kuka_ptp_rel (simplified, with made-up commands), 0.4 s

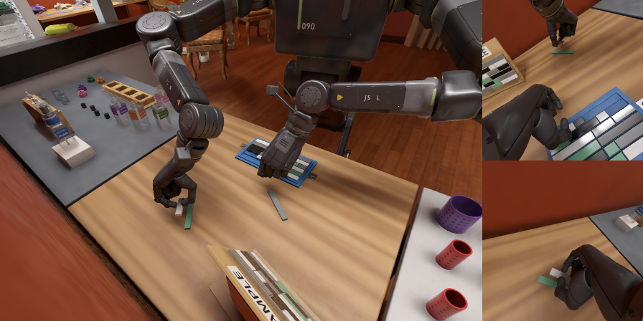R joints 79 30 -100 83 48 -79 134, 577 -184 33, 17 23 -96, 43 -89 -14, 3, tips 18 33 106, 18 58 108, 6 45 65, -10 42 57, -21 41 52. L joints 74 25 -101 113 42 -65 86, 370 -26 35, -24 -14 -96, -93 30 19, 10, tips 18 -29 106, 18 -65 108, 6 -43 74, -10 -40 66, -21 -39 59. Torso joints 298. Base. Camera 809 127 490, -64 -37 -67, -45 89 -6

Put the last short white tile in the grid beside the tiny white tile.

R: PTP_REL {A1 0.50, A2 13.69, A3 -5.22, A4 27.29, A5 -7.26, A6 3.71, A7 -4.87}
R: GRIP(0.0)
L: PTP_REL {A1 4.94, A2 0.94, A3 -3.04, A4 -5.55, A5 6.50, A6 7.71, A7 -17.51}
L: GRIP(9.8)
SET_torso({t1 -0.9})
